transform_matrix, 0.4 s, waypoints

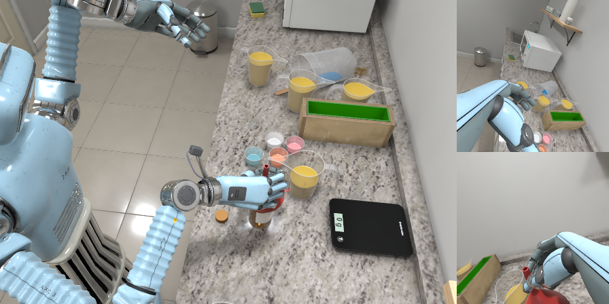R 612 101 1147, 8 85 -53, 100 -9 0, 12, tips 16 76 127, 25 103 127, 7 104 127, -11 98 122, -27 101 106. L 418 275 1408, 80 -28 -53, -10 -93 34, 108, tips 16 -23 126, 25 -155 127, 7 -155 127, -11 -156 122, -28 -156 103. Camera 601 -486 1893, -9 65 -75, 99 13 0
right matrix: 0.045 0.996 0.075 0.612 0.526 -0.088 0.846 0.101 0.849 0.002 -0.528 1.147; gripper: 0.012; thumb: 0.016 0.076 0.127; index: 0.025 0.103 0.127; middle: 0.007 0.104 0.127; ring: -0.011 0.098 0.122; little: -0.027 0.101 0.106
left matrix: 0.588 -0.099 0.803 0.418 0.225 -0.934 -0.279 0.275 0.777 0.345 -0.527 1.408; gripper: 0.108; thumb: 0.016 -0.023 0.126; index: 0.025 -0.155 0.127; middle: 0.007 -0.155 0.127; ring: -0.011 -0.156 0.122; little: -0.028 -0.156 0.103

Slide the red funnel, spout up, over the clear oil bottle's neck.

right matrix: 0.046 0.996 0.075 0.613 0.526 -0.088 0.846 0.102 0.849 0.000 -0.528 1.145; gripper: 0.009; index: 0.025 0.102 0.127; middle: 0.007 0.103 0.127
left matrix: 0.588 -0.099 0.803 0.418 0.225 -0.934 -0.279 0.275 0.777 0.344 -0.526 1.408
